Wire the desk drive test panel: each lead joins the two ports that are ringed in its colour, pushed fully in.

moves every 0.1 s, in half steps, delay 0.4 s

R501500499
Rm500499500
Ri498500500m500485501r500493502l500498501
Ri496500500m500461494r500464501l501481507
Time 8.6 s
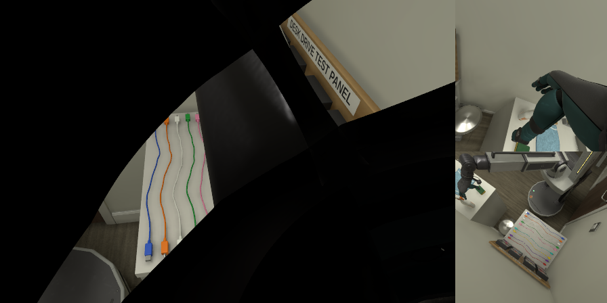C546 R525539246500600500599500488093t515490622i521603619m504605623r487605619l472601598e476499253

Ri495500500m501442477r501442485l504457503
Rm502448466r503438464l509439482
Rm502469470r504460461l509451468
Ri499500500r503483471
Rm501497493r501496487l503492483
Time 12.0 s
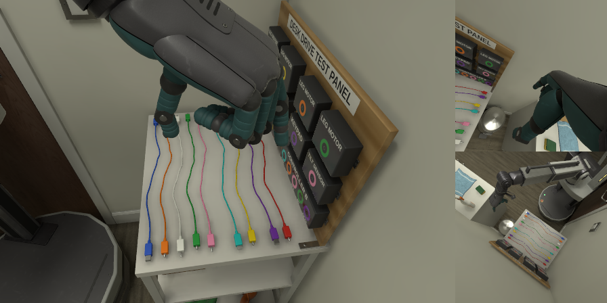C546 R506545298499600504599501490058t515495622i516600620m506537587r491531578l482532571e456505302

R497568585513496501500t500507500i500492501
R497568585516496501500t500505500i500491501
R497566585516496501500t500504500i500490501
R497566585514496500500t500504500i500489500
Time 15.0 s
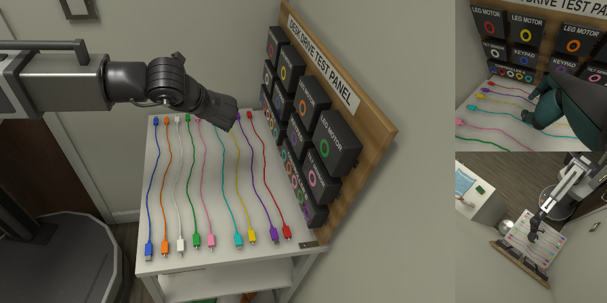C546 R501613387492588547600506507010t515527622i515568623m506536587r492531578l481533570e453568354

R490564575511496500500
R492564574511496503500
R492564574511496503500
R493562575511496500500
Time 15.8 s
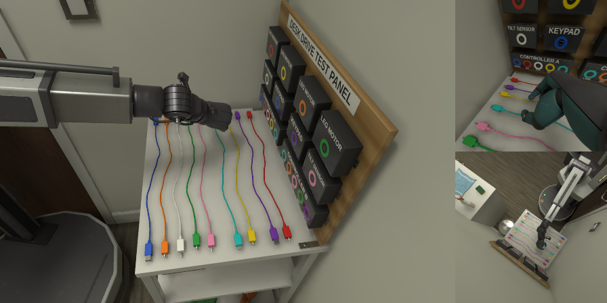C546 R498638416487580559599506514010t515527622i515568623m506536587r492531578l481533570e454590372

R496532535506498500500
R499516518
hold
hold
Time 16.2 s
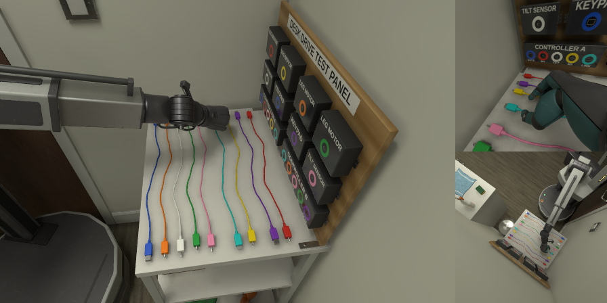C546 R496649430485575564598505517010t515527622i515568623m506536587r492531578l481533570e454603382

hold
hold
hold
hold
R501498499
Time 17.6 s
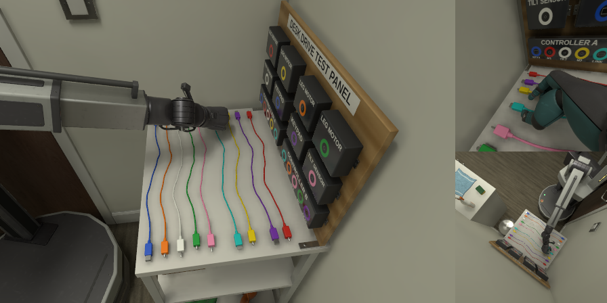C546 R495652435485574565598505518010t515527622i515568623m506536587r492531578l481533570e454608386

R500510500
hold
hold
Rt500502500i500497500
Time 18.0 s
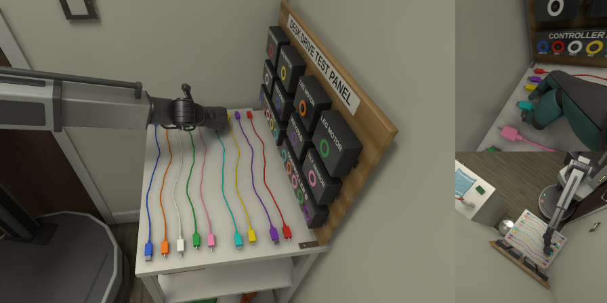C546 R495657440484574565598505518010t515527622i515568623m506536587r492531578l481533570e454611390

Rt500506500i501494499
hold
Rt500505500
Rt500505500i500497500
Rt501503499i500503501r500500499l501500500
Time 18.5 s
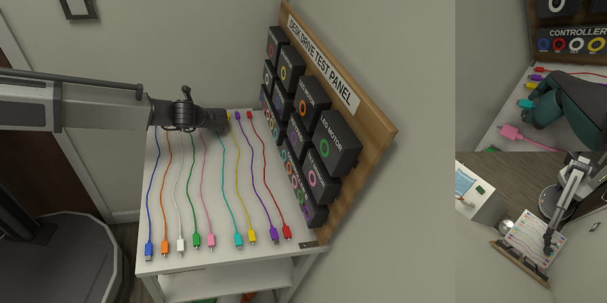C546 R494658441484574565598505518009t515527622i515567623m506536587r492531578l481533570e454613391

Rt501507497i501497499m500499497r500499497l501499498
Rt501512495i501490498m500498496r500499496l502499496
Ri502487497m501498496r500499496
Rt501511496i502487497m501498496r500499496l502499496
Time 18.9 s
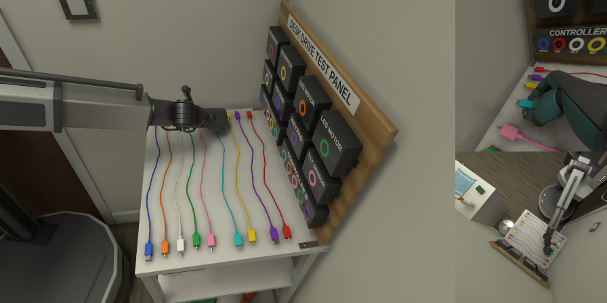C546 R494658441484574565598505518002t515533622i516563622m506536587r492531578l481533570e454613391

Rt501513496i502485496m500498496r500499496l501499496
Rm500498496r500499496l501499496
Rm500499496r500499496l501499496
Rm500499496r500499496l501500496
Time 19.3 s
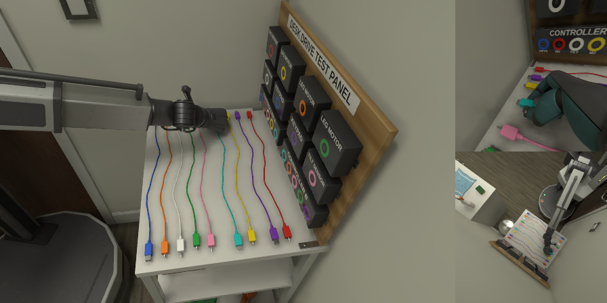C546 R494658441484574565598505518000t515536621i516563622m506534583r492530575l483532567e454613391

R501488499m500499496r500499496
R503472497500502500500m500499496r500499496l500500498
R507452493500512500500t502514495m500499496r500499496l500500498
R511436489499524501500
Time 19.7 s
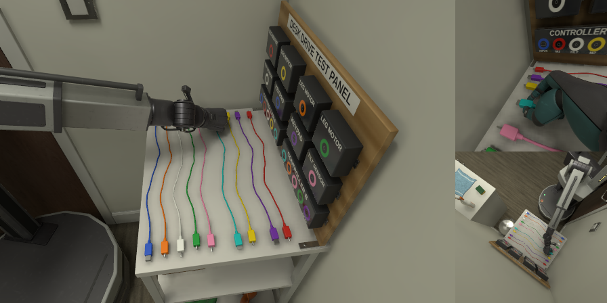C546 R494658441484574565598505518000t515535622i516562622m507532579r492529571l483530562e454613391

R516422484499534501500m500500497r500500497l500501499
R518416482499538501500
R518418479499538501500
R520422475500540500500m500501498r500501498
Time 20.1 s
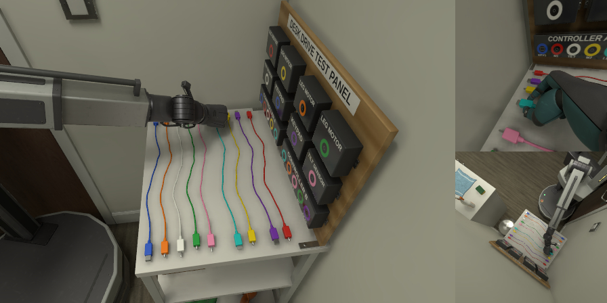C546 R495653440486574566599505515000t515535622i516562622m507531574r492528567l483530558e453608391

R523432469500540500500
R524442465500540500500
R525456460500540500500
R524470456500540500500
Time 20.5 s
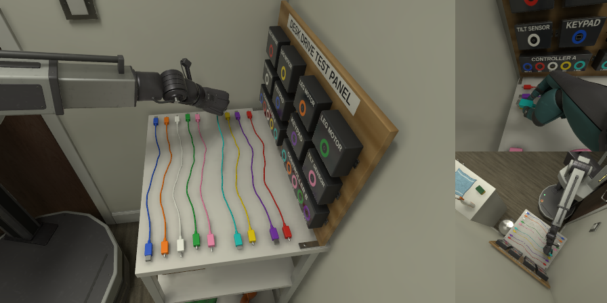C546 R499636437502575566599507489000t515535622i516562622m507531572r492528565l483531557e448593393

R525484452499540499500
R527496448499540499500
R527508448499540499500
R528516449497542500500
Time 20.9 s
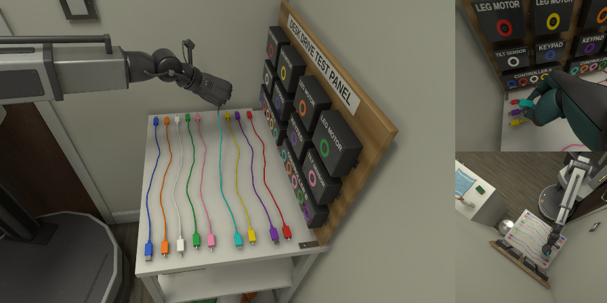C546 R504625431519575563593507465000t515535622i516562622m507532570r492529564l483531557e445582395

R531524452496542499500
R532528456497540497500
R534532460497540497500
R537534466497540497500
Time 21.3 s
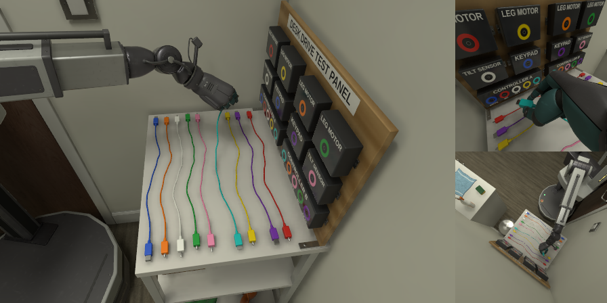C546 R510622419538575554578505437000t515535622i516562622m507532570r492529564l483531557e446581396

R540536472497540497500
R542536477497540497500
R545536480497540497500
R547534484497540497500
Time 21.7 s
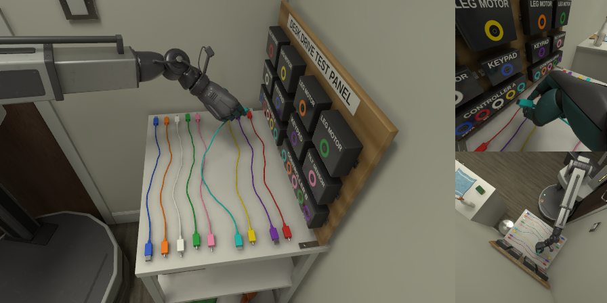C546 R517627410553575539556503417000t515535622i516562622m507532570r492529564l483531557e451586400

R544530487497536497500
R535524490499528499500
R521514493499516499500
R507504496500506500500
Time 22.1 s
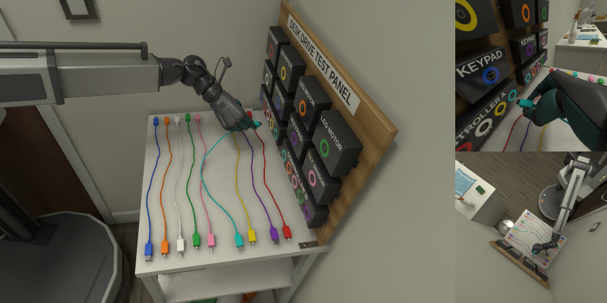C546 R525633405563574523534501406000t515535622i516562622m507532570r492529564l483531557e462593407

R500500497
R500500497
hold
hold
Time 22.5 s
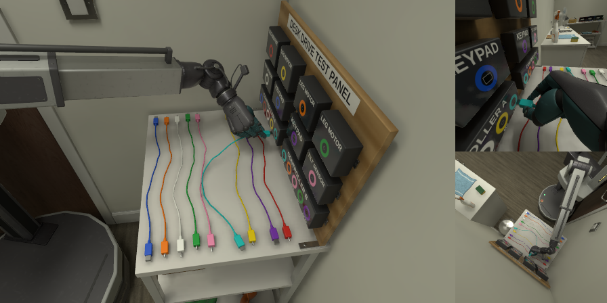C546 R534639402568573506511498401000t515535622i516562622m507532570r492529564l483531557e473599414

R510500499504496501500
R520502500506492503500
R517502500
R507500499
hold
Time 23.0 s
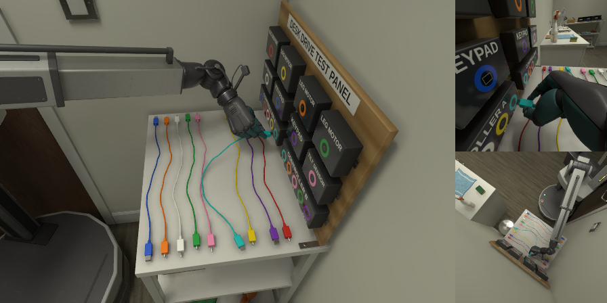C546 R534639401568573506510499401000t515535622i516562622m507532570r492529564l483531557e473599414

hold
R506498500504500501500t503517494i503482495m500500501l501500501
R508498500506498503500t504527487i505472489
R510498501503498503500t505531483i506466485
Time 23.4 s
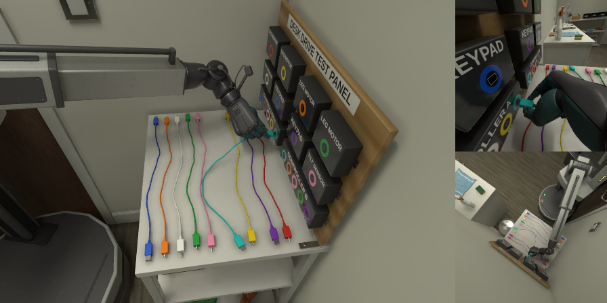C546 R536640402566574510514501401000t514535622i516562622m507532570r492529564l483531557e475598412

R511500503t506533483i507464484
R514502506m500500499
R514502506i506465484
R516502507
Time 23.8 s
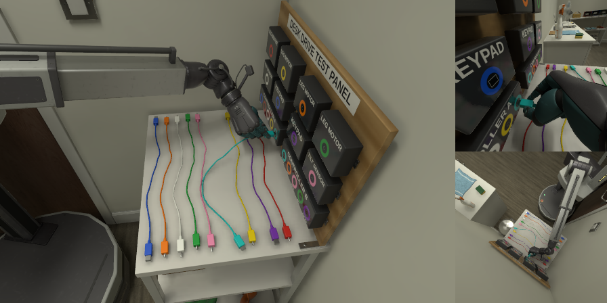C546 R537639402566574511514503401000t514536622i516562622m507532570r492529564l483531557e476597412

R517502506t508530484i507465485
R517504506
Rt507532482
hold
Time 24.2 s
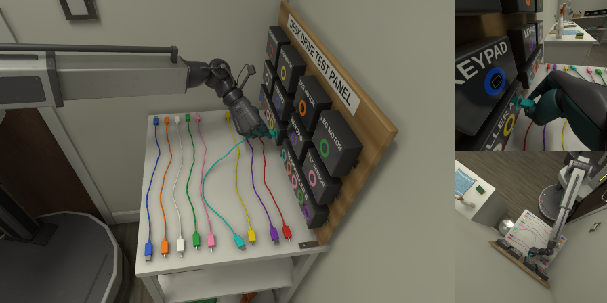C546 R538639402565575512514503401000t513538621i516563622m507532570r492529564l483531557e477597412

hold
R504500499t503518493i503481495l501500500
R500500494t501500500i500499500r500500499l499500500
R500500494t500499500i500501500r500500501l500500501
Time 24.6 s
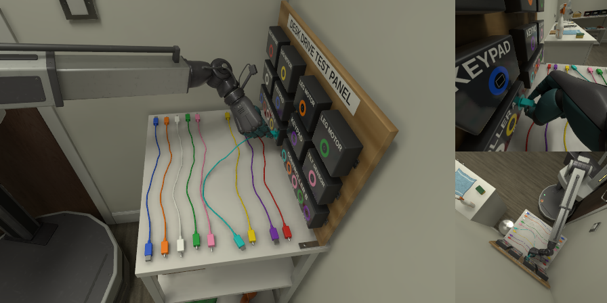C546 R539639403565575511514503401000t513538621i516563622m507532570r492529564l483531557e478597413

R500498494r500500501l500500501
R497496494t500501499i500501500r499500500l501500500
R493492496t500501499i500501500r500500499
R482486496t500497499i500505500m500500501r500501500l500500501
R472480494500498500500t500495499i499504500m500500503r500500503l500500502
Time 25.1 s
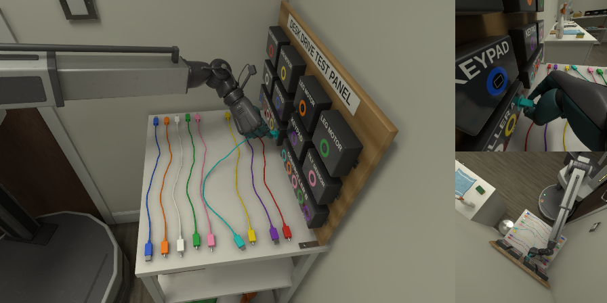C546 R538639402565575512514503401000t513536622i515564623m507532570r493529564l482531557e477597412

R467476499500490500500t501492500i499504501m500502506r499501507l500500508
R470478507501478501500t502495500i500501500m500502507r499501506l500500505
R469480514503468503500t501497501i500499500m500500509r499501506l500501508
R466482517503464503500i500498500m499502509r500502505
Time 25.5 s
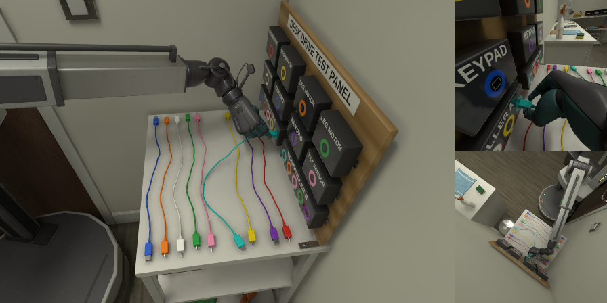C546 R537638402565575512515503401000t513534622i516566623m507532570r492529565l483531557e475596411

R467484518503464503500t500500501r500501503l500501504
R472490520503462503500m500503505r500501503l500501502
R476496524503462503500l500501502
R480502525501462501500m500501502r500500502l500501502
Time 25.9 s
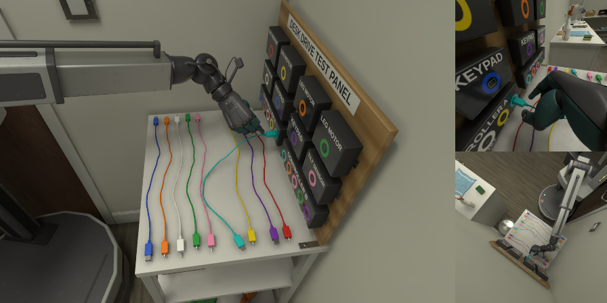C546 R530633404562575522528504404009t515527621i515569623m507534578r492530572l482531563e466591407

R484506530501462501500
R487510530503462503500m500500501l500500502
R493514533503462503500m500500501l500500502
R499518533501462501500l500500501
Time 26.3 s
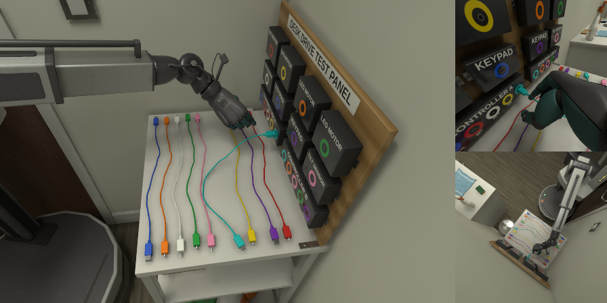C546 R523631409552576539553507415010t514527622i515568623m507536585r492531577l482532568e458588401

R503522534501462501500l500500501
R506524537503462500500
R511528540501462499500
R516532538501462499500
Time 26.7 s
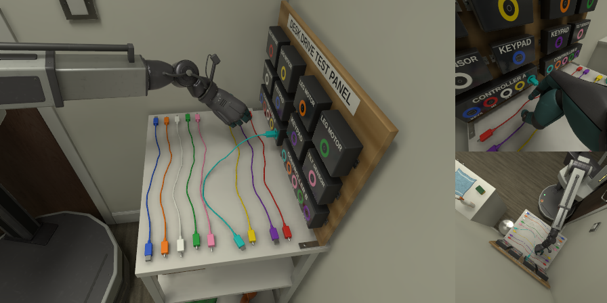C546 R520633417539576552574508433010t514527622i515568623m506536587r492531578l482533570e455590397

R520536540501464499500
R523538540501464499500
R524540541501462496500
R525540540501462496500
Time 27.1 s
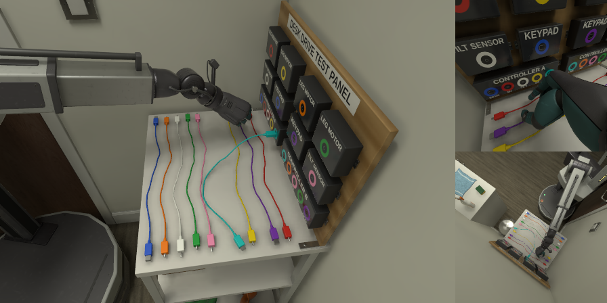C546 R520638425523576561589508455010t514527622i515568623m506536587r492531578l482532570e460594394

R524538535503466497500
R520532528501472499500
R510518516501484499500
R504506504
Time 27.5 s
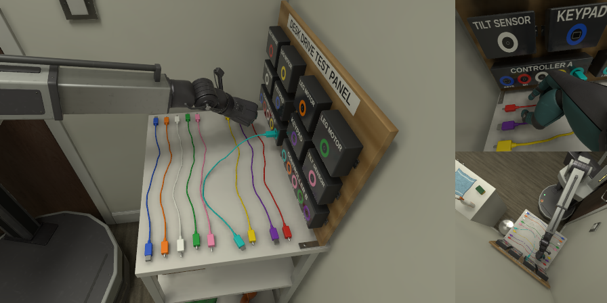C546 R524646434508575566598506481010t514527622i515568623m506536587r492531578l482532570e469602394

R500500500501498501500
hold
hold
R500506511
